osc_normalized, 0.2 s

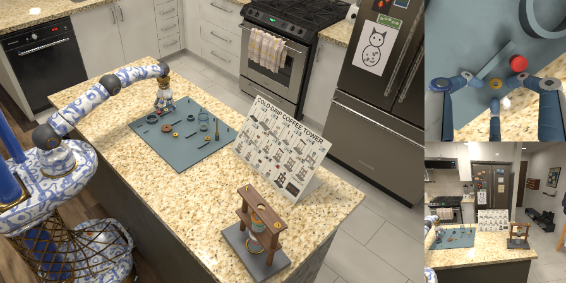R 694 79 9, 0 1 -100, -24 97 1, 40, tips 0 -29 132, 24 14 132, -25 14 132. Base. Camera -109 -1222 1163, 48 55 -68, 75 -66 0

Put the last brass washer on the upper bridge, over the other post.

[0.000, 0.000, 0.000, 0.000, 0.000, 0.000, 0.54, 0.000, 0.025, -0.001, -0.018, -0.007, -0.001, 0.018, -0.009, -0.001, 0.000, 0.000, 0.000]
